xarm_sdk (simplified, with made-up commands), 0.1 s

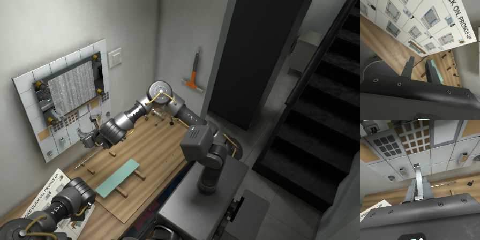R 665 -5 350, 81 -5 -58, -6 -100 0, 14. L 466 239 267, 41 -11 -91, 61 -70 36, 30. Base. Camera -57 506 1315, 31 -64 -70, -84 -54 12
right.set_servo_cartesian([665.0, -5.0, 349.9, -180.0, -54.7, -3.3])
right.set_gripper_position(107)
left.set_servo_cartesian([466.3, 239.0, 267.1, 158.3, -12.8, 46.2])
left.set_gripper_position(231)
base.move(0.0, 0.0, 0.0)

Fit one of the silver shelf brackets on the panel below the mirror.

right.set_servo_cartesian([690.9, 31.3, 355.6, -179.6, -54.9, -3.4])
right.set_gripper_position(3)
left.set_servo_cartesian([466.5, 238.2, 267.3, 158.3, -12.8, 46.2])
